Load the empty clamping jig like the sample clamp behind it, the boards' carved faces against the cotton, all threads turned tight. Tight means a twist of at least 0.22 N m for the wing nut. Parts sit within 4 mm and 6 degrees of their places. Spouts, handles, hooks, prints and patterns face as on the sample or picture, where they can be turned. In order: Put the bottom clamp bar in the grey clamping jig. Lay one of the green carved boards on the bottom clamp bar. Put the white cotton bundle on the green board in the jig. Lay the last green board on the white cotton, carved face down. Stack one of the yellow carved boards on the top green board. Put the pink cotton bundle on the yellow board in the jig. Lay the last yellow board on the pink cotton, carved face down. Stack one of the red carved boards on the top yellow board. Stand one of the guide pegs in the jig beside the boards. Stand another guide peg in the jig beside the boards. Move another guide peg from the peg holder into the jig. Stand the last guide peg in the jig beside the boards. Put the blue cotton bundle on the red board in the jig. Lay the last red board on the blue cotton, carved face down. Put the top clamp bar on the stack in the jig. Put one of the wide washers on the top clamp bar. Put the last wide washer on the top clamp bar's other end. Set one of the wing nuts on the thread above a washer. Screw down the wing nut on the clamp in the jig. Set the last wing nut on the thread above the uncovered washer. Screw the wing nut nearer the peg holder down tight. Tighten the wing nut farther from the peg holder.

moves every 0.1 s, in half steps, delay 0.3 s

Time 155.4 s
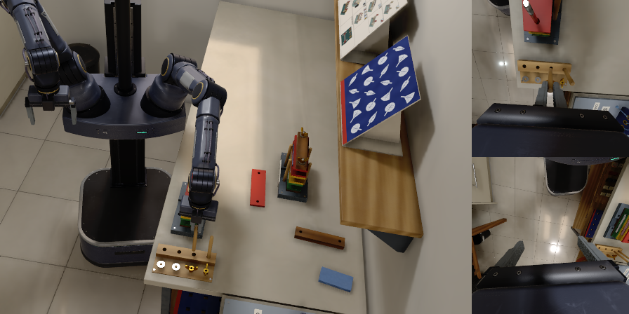C546 R405792539500600500599500515110e369725609 L519840487500600500599500488011e522768565

L456428582
L462436588
L470454597501498501500
L477474607
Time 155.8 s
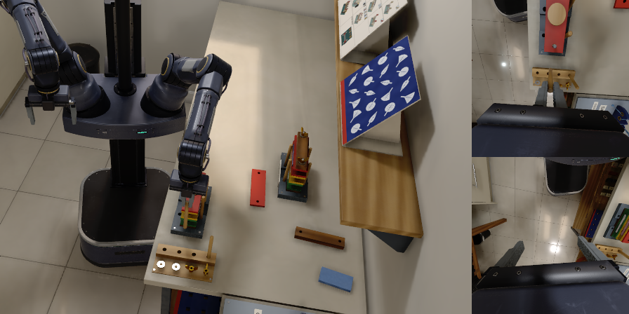C546 R404792539500600500599500515110e369725609 L510825502500600499599500488011e524751578

L490488614
L502494616
L514498614
L521504604
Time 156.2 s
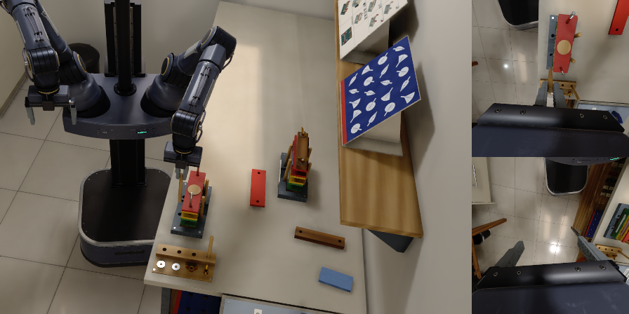C546 R404792539500600500599500515110e369725608 L505819523500600499599500489011e526738596

L517528576
L512558546
L506586520
L503600506
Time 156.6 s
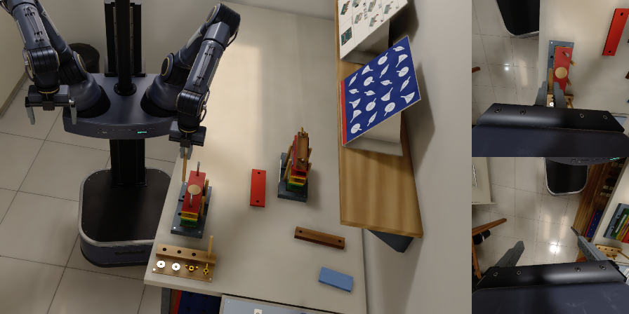C546 R405792539500600500599500515110e369725608 L508821543499600499599500489011e528731613

L500592503
L497572503
L499542501
L499526501
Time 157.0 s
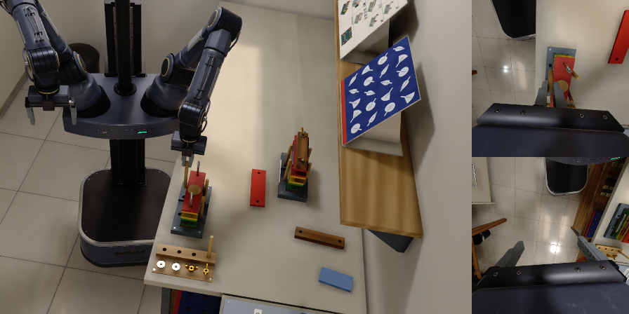C546 R405792539500600500599500515110e369725608 L509840545499600500599501488011e530734605

hold
hold
L501498501
hold
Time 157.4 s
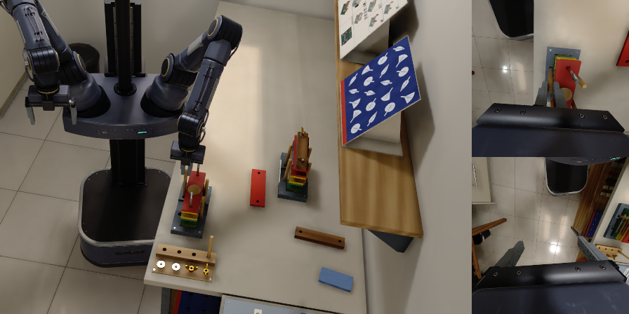C546 R405792539500600500599500515110e369725608 L509847545499600500599501489011e530736601

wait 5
L499502501
L500506503
L499510504
L500510503
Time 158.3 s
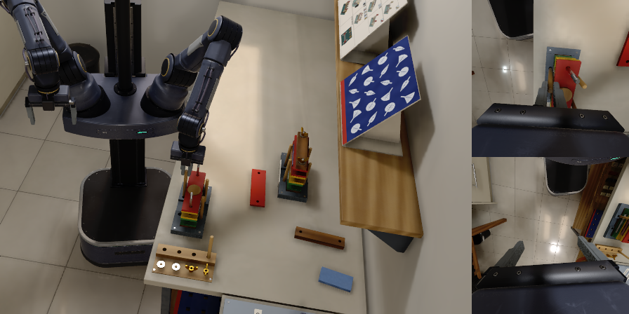C546 R405792539500600500599500515110e369725608 L509847545499600500599500489011e530737601

L499510501
L499506501
hold
hold
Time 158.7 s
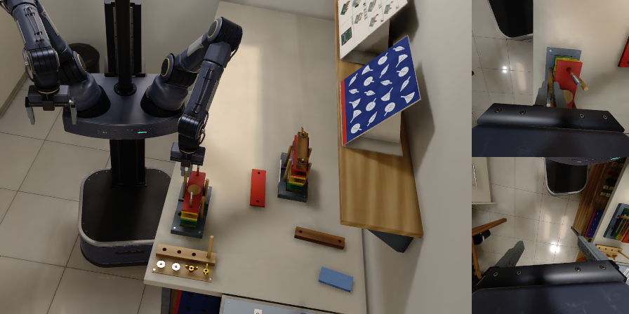C546 R405792539500600500599500515110e369725608 L509849545500600500599500488011e530737600

L500508503
L500514503
L500520503e507512487
L500522503e508512486
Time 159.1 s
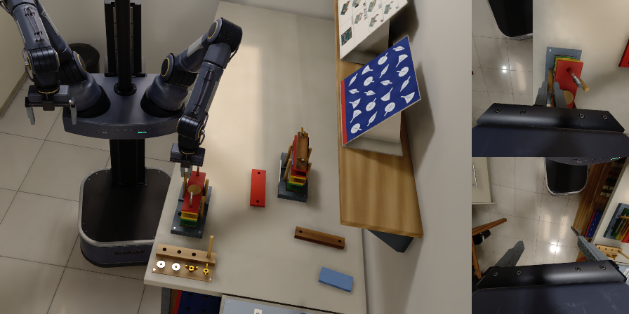C546 R405792539500600500599500515110e369725608 L509849545500600500599500489011e530737599

L500524503e506512484
L500522503500500500500
hold
hold
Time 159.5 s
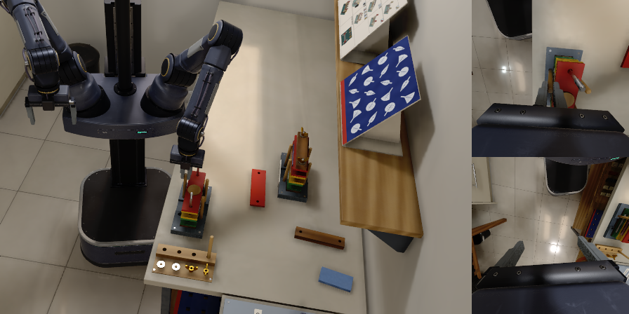C546 R404792539500600500599500515110e369725608 L509852545500600500599500488011e531739597

L501500501
hold
hold
hold
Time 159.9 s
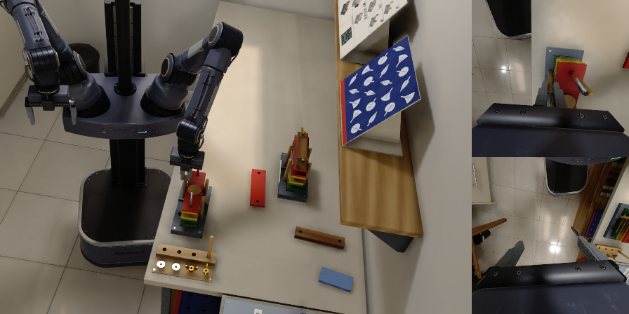C546 R404792539500600500599500515110e369725608 L509854545500600499599500488011e531739597

L500498503
hold
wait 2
R499502504500500500460 L499498501500500500513
R493514505500504500460
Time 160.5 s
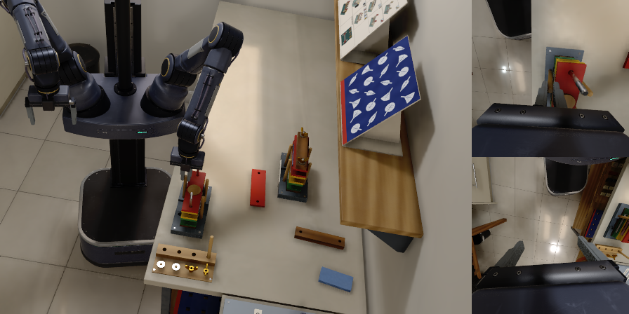C546 R405792539500600500599500515110e369725608 L509854545500600499599500488011e531739597

R485532508500510500460
R472560510500520500460 L499490501
R462584514500528500460 L500478503
R454600517499532499460 L500448503
R455602519497534500468 L499420501
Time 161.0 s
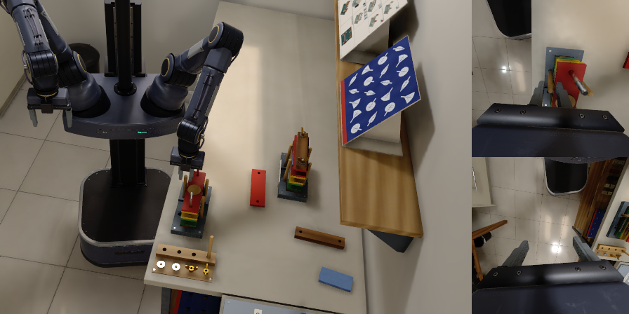C546 R402799540500600500600500508076e369725609 L509853545499600500599500488024e531739597

R454604520499534501500 L497402500
R455604519500532500500 L497402500
R455602516500532500500 L499418499501500499500
R460596514500530500500 L499442501
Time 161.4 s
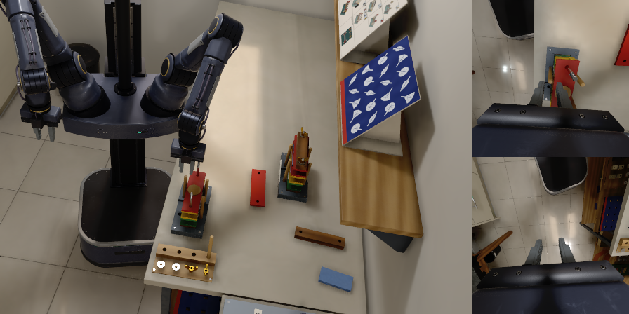C546 R393820543500600500599500484030e368725608 L509839545500600499599500488024e530734606

R471574511500520500500 L499476501
R485550508500510500500 L500500500
R497524503497504500500
hold
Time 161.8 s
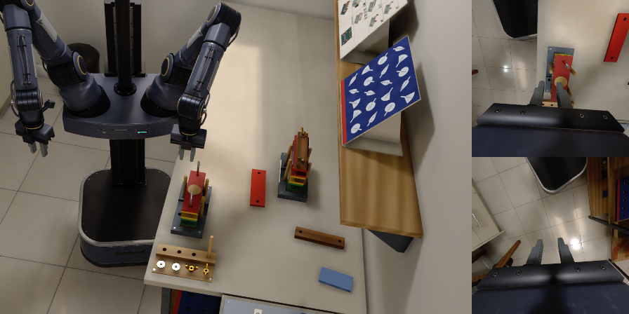C546 R384840546500600501594500465030e369727600 L508826545500600500599500488024e528731612

R500498503
hold
hold
hold
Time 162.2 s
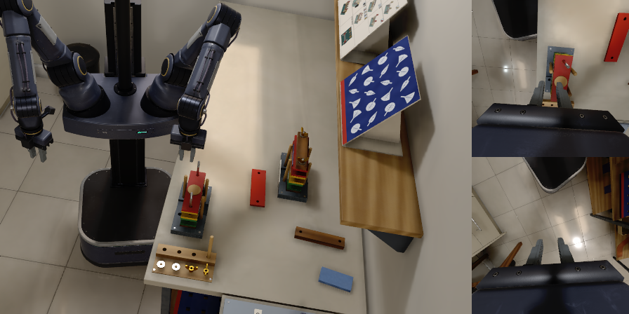C546 R384843546500600499593500463030e369728598 L509827545500600500599500488024e528731611

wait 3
R500498503 B500499501
B501497505
B503494512
B504491519
B505487524
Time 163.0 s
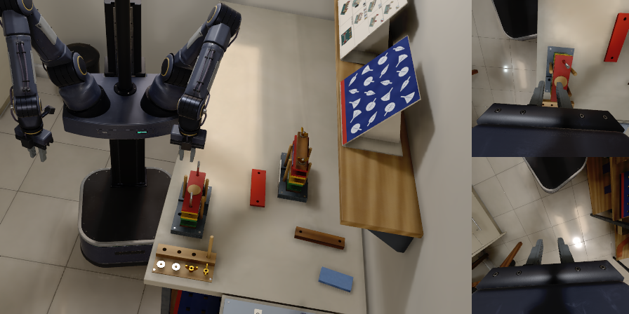C546 R384843546500600499593500464030e368728598 L509827545500600500599500489024e528731611

B507484530
B508481536
B510478543
B511475549
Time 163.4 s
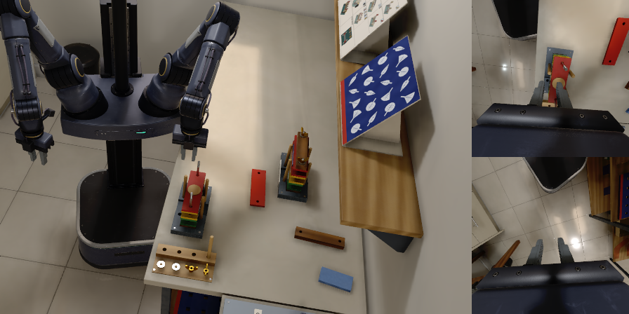C546 R386843540500600499595500469030e367728590 L510827546500600500600500494024e526731614

B513472554
B513470558
B515468562
B516466568
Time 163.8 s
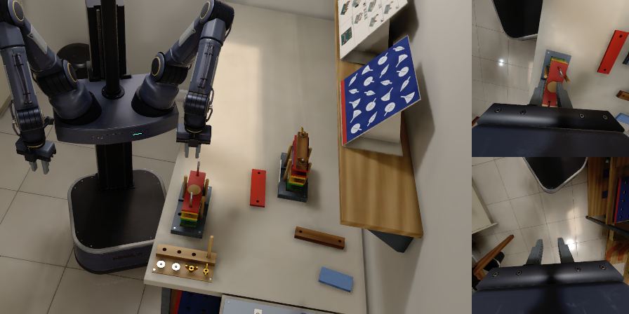C546 R391843528500600499598500481030e366728574 L514827550500600500600500507024e520731619

B517463572
B518461577
B519460577
B520459581
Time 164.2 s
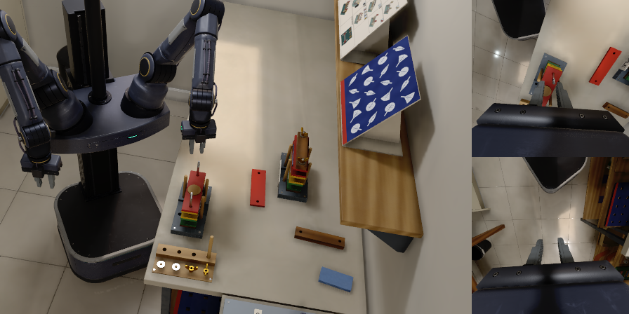C546 R401843512500600499600500500030e368728552 L517827556500600500597500525024e510731626

B521457584
B521457585
B522455589
B522455588
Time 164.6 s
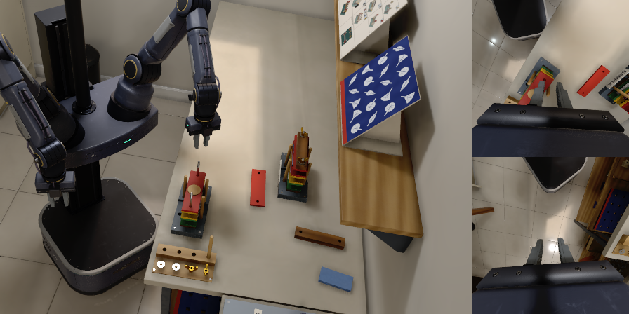C546 R417843495500600500597500523030e376728526 L520827564500600500588500547024e498731631

B522455589
B523453592
B523455590
B523454590
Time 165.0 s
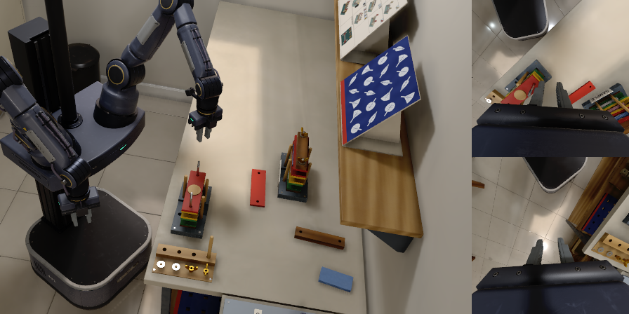C546 R439843481500600500589500546030e392728500 L521827574500600500574500567024e483731632

B521456587
B521457585
B521457585
B520458582
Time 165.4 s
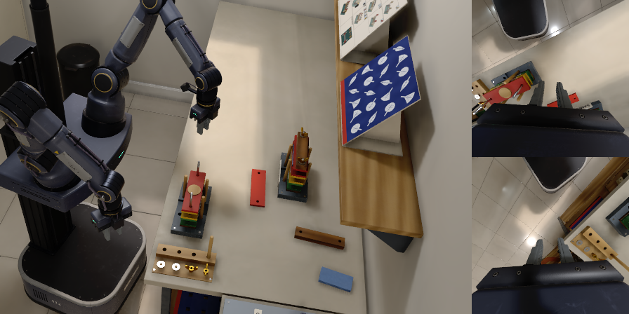C546 R464843472500600500574500568030e413728479 L520827583500600500554500584024e468731630

B519459580
B519461577
B518463573
B517465569
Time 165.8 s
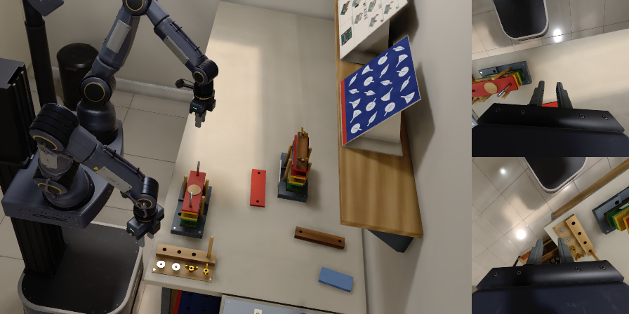C546 R489843471500600500555500583030e437728466 L516827592500600500532500595024e455731625

B515467564
B514470559
B512472554
B511475549
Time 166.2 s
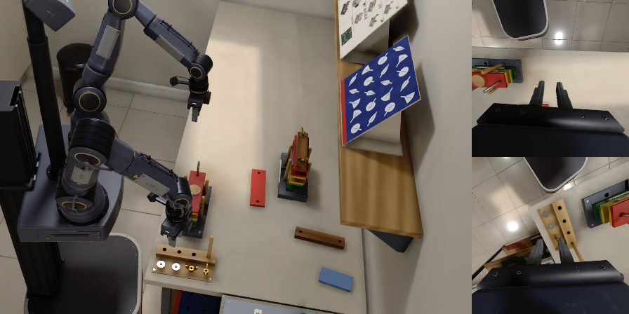C546 R510843474500600500537500593030e460728459 L512827599500600500512500599024e445731618

B510478543
B509480538
B507484531
B506486526
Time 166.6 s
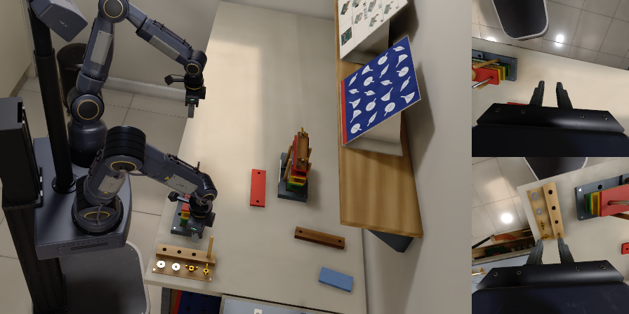C546 R525843479500600500522500597030e477728457 L508827603500600500497500600024e439731612

B504490520
B503493514
B501497507
hold
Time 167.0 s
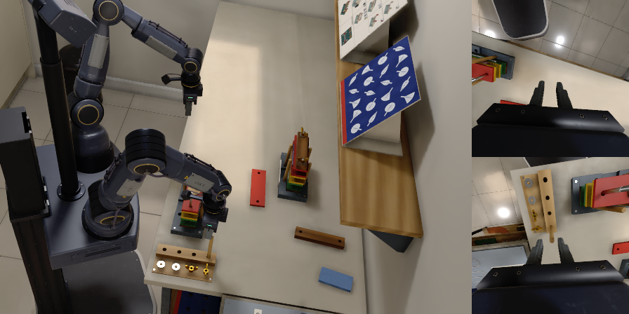C546 R533843484500600500514500599030e486728456 L505827605500600500488500599024e436731609

hold
hold
hold
R498500493
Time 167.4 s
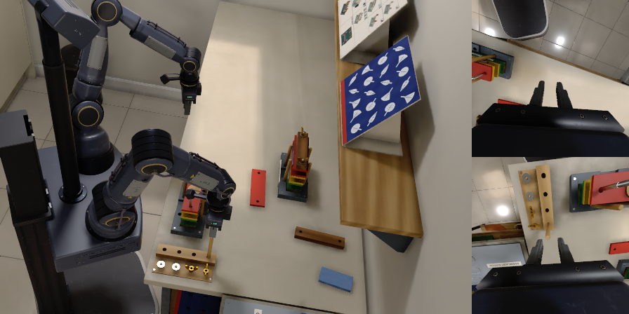C546 R534843485500600500512500599030e488728457 L504827605500600500486500599024e435731608

R495502487
R495508490499500501500
R497514494
R499510499
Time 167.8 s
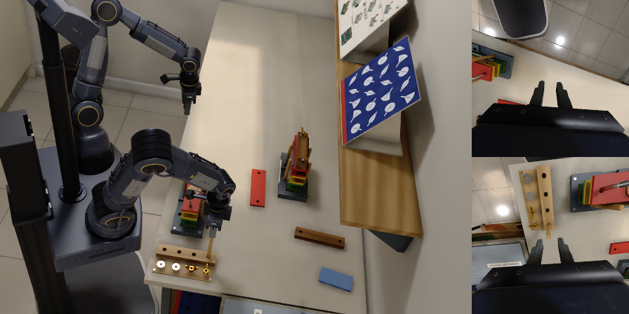C546 R534843483500600500512500599030e487728456 L504827605500600500486500599024e435731608

hold
hold
hold
hold
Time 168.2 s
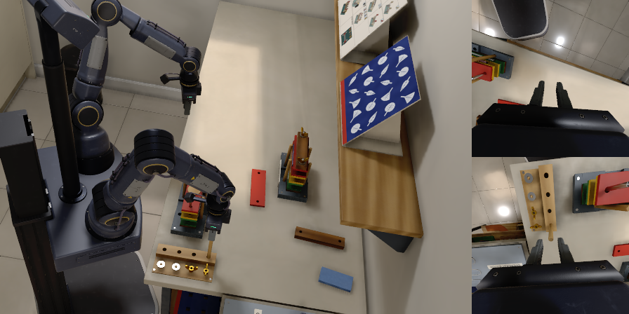C546 R534845483500600500512500599030e489728457 L504827605500600500486500599024e435731608

hold
R499508499
R497518500
R497528500
R499532501501498499500
R497530500
R497522500
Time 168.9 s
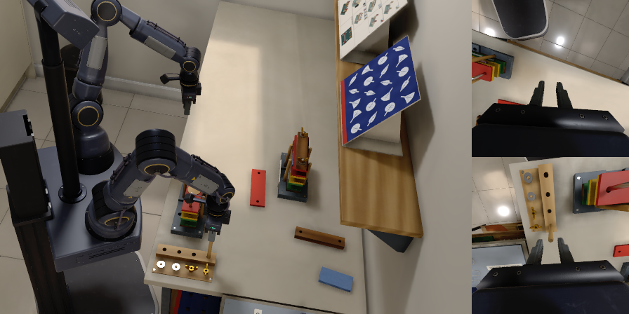C546 R534848483500600500512500599030e492729458 L504827605500600500486500599024e435731608

R497512500
hold
hold
R499498499500500500470
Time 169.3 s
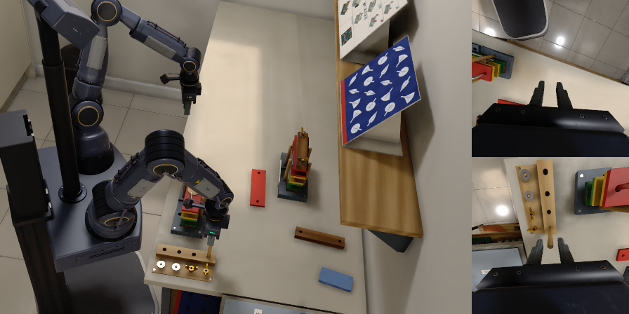C546 R534853483500600500511500599030e496730459 L504827605500600500486500599024e435731608

hold
hold
hold
hold
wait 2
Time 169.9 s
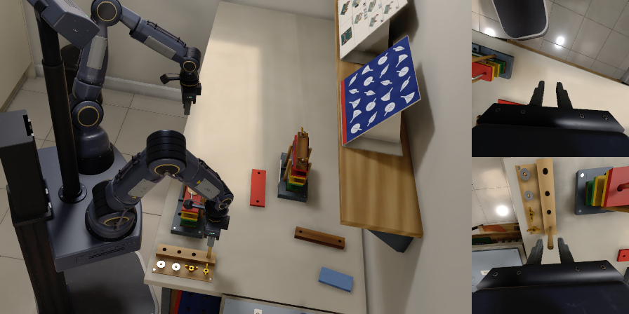C546 R534854483500600500511500599028e496730459 L504827605500600500486500599024e435731608

hold
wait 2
R497482500
R497464500
R496446502
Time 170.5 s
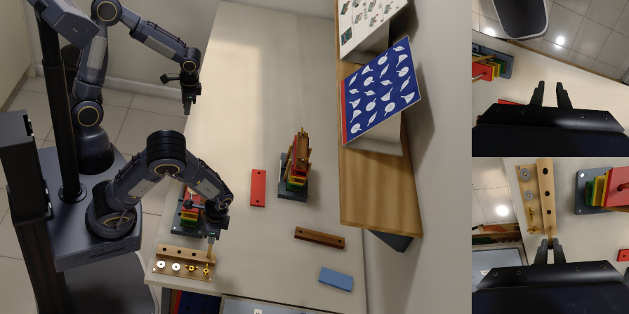C546 R534854483500600500511500599011e496730459 L504827605500600500486500599024e435731608

R487438505
R464436516
R437442529
R422442543
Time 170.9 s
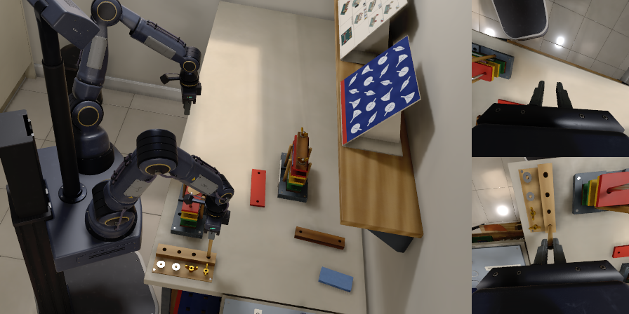C546 R533844484500600500511500599011e487727456 L504827605500600500486500599024e435731608

R421442553
R427440564
R436440575
R450446587
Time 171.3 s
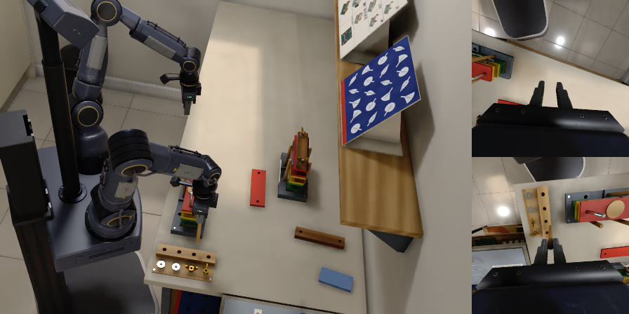C546 R519832492501600500511500599011e472725451 L504827605500600500486500599024e435731608

R458454598
R473470606
R485490601
R494524574
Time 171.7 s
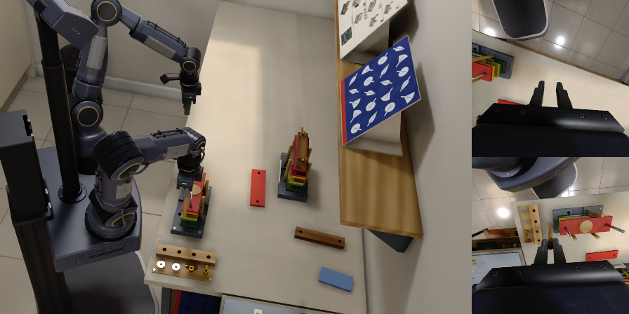C546 R509821509501600500511500599011e471725451 L504827605500600500486500599024e435732608

R496556545
R496586519
R499600504
R499594499
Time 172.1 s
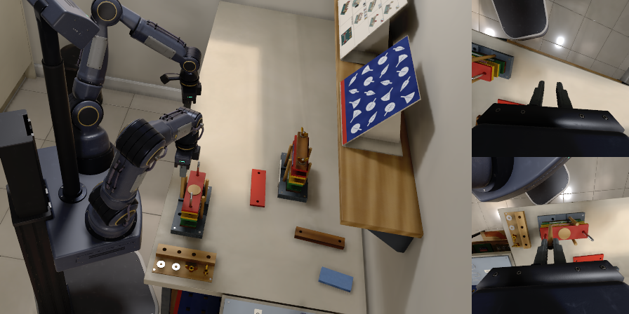C546 R507825525500600500511500599011e483725462 L504827606500600500486500599024e435731608

R500570497
R499544499
R499524499
R499510499
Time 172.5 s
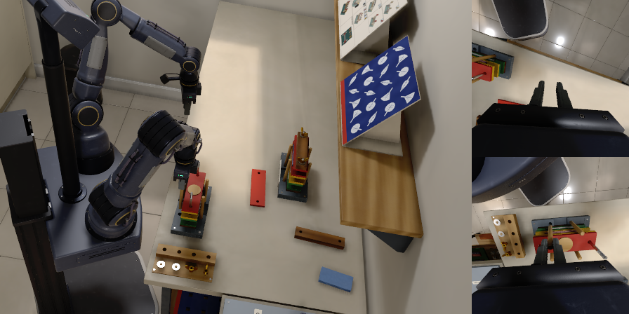C546 R507843526500600500511500599011e493727473 L504827606500600500486500599024e435731608

hold
hold
hold
hold
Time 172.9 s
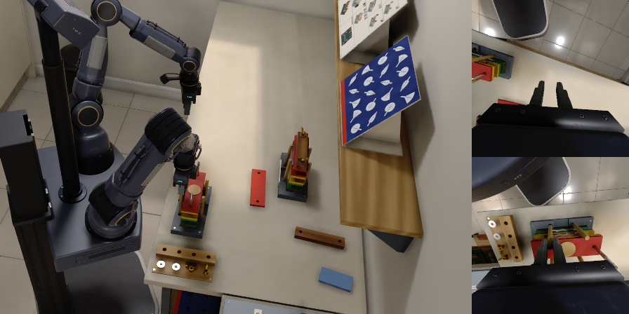C546 R507847525500600500511500599011e495728476 L504827606500600500486500599024e435731608

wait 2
R499502499
R499506499
R499510499
R499510499
R497510497
R497508497
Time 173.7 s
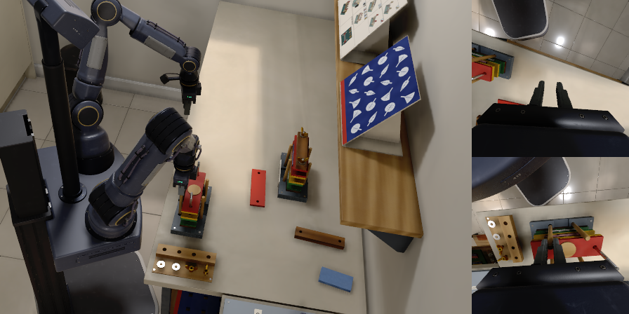C546 R507848525500600500511500599011e496729477 L504827606500600500486500599024e435731608

hold
hold
R499506499
R499514499
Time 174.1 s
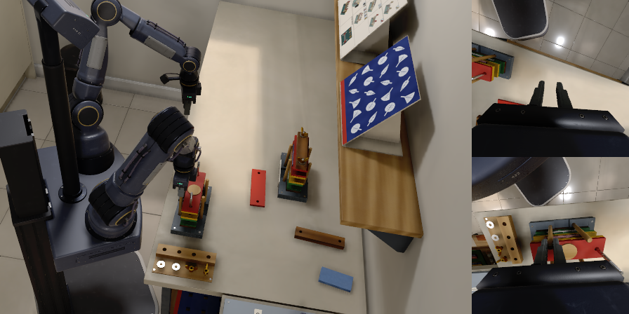C546 R507849525500600500511500599011e497729478 L504827606500600500486500599024e435731608

R499518499
R499522499
R499522499
R499520499
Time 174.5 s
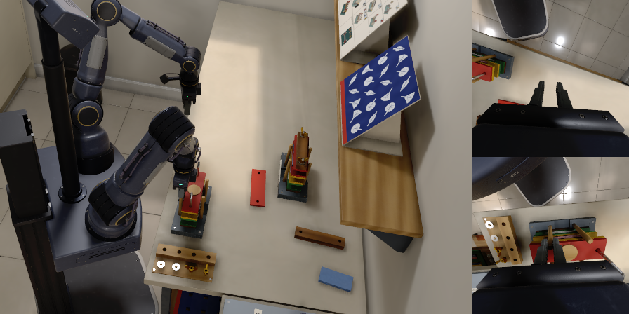C546 R507851525500600500511500599011e498730479 L504827606500600500486500599024e435731608

R499514499
hold
hold
R499500499
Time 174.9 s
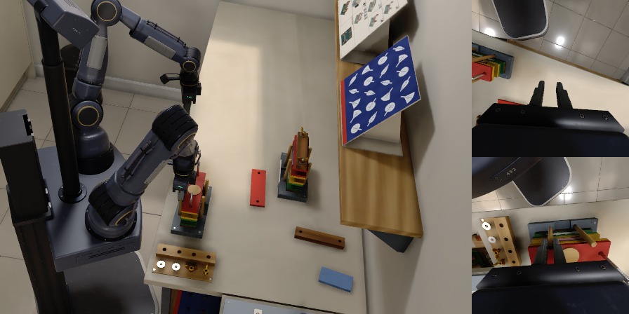C546 R507854526500600500511500599011e499730482 L504827606500600500486500599024e435731608

hold
hold
hold
hold
R499498499
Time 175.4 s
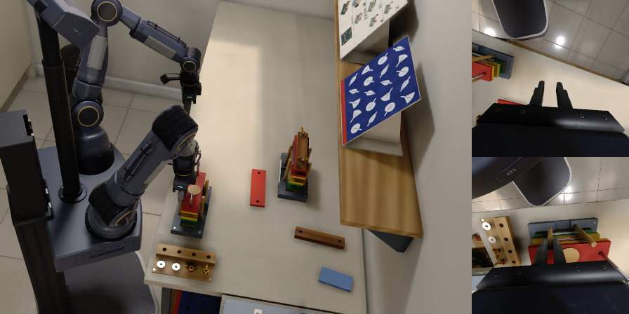C546 R507854526500600500511500599011e499731482 L504827606500600500486500599024e435732608

hold
hold
R499498499500500500513
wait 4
R499500499
R499498499
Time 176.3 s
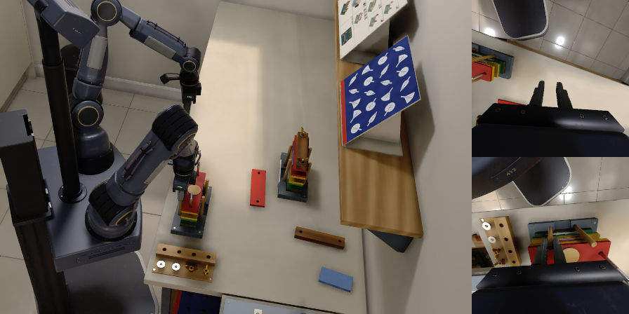C546 R507854525500600500511500599023e499730482 L504827606500600500486500599024e435731608

R499486499
R499466499
R501432499
R507406495500502500476
R526398486501502499500
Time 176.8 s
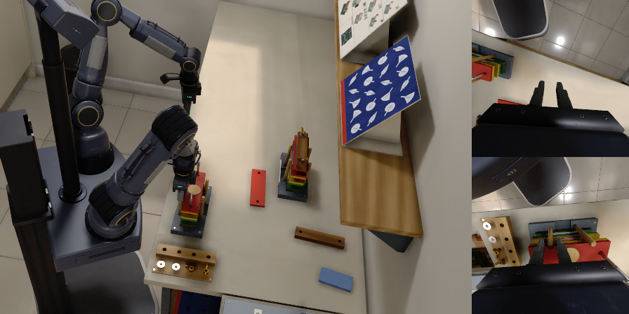C546 R507852525500600500511500599024e497729479 L504827606500600500486500599024e435731608

R546414480501502496500
R560454476501504493500
R568496473500504492500
R584522466501504490500
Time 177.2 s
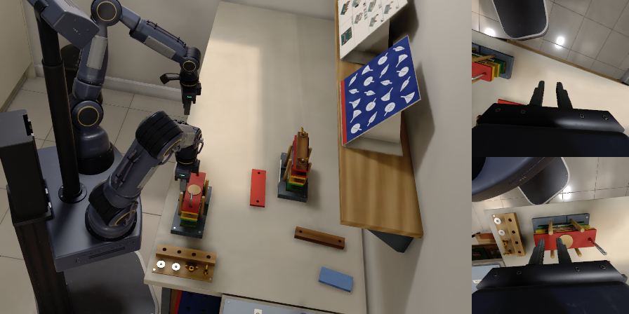C546 R510834524501600501512499599023e487726465 L504827606500600500486500599024e435731608

R598532459502504489500
R605534458502504489500
R609534456501506487500
R605534458501506487500
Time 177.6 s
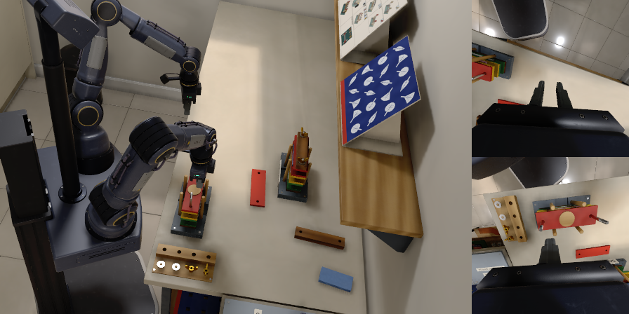C546 R526833518507600502515497599000e490727465 L504827606500600500486500599024e435731608

R607534458501504487500
R609534456501504487500
R607532458502504486500
R609532456501506484500
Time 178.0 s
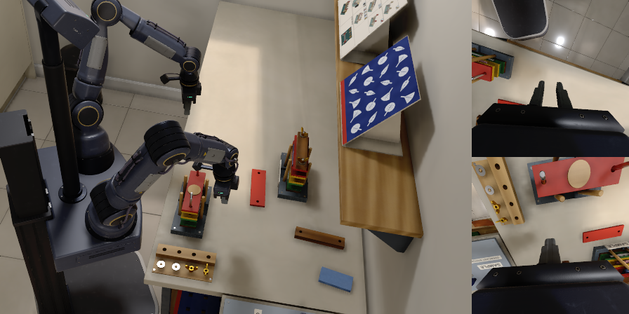C546 R548840509515599502518495598000e499731467 L504827606500600500486500599024e435731608

R605530458499504486500
R605532458501504487500
R607532458501504487500
R606532459501506487500e556556492
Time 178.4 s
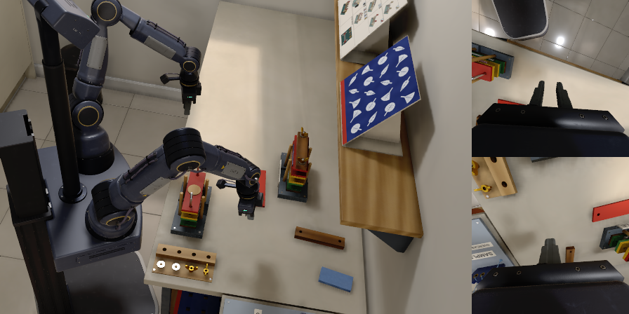C546 R571847501524597502521493598000e510738468 L504827605500600500486500599024e435731608

R607532461501504487500
R607532458501504487500
R606530459499504486500
R606530459499504486500
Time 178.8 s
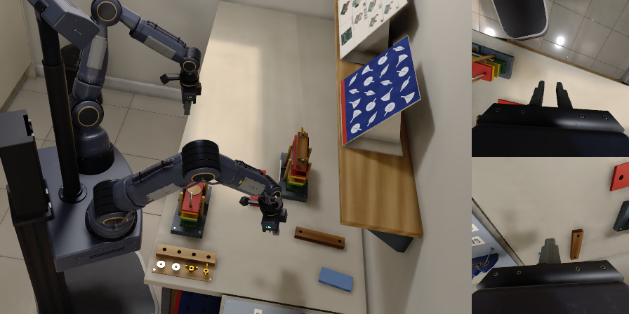C546 R593854492532595502523491597000e522749466 L504827605500600500486500599024e435732608

R606530459501504487500
R605530461501504487500
R605530461499504486500
R602530464499504486500
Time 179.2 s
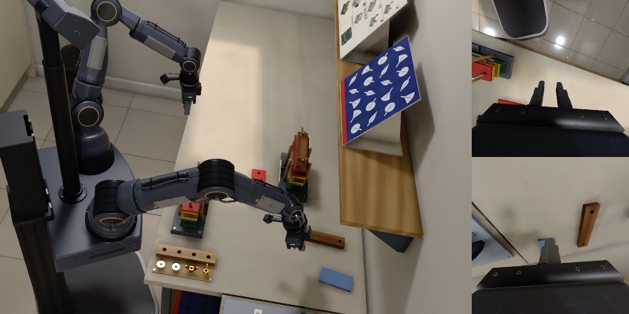C546 R616861483540592500524489596000e532764465 L504827605500600500486500599024e435731608

R589530468501504487500
R561532478
R529528489
R508514500500500497500
